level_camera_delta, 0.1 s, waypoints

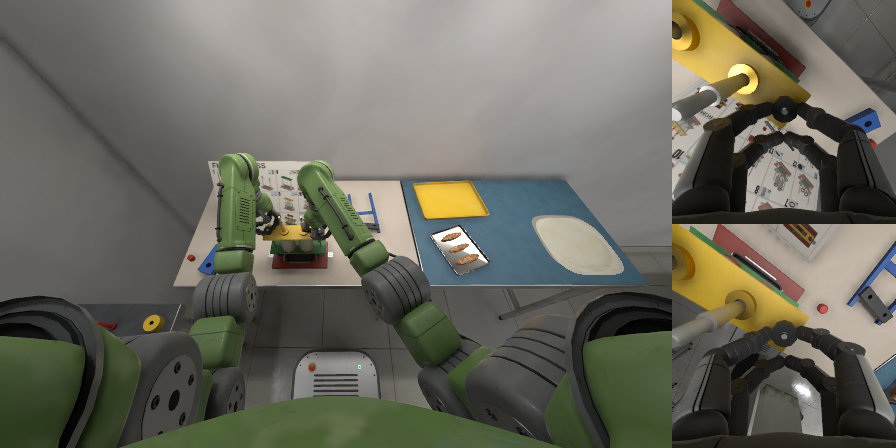R -46 640 397, 0 100 0, 81 0 59, 23, tips 19 -19 146, 18 20 146, -18 7 143, -18 -6 143. L -241 640 425, 0 100 0, -81 0 -59, 23, tips 19 20 146, 18 -19 146, -18 -7 143, -18 7 143. Base. Camera 1677, 0 83 56, 100 0 0

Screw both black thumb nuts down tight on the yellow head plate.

R498500498500516500486t500506498i500489497m500498499r500499500 L502500501501515500486t500494498i500508498m500499501r500501501 B500500500
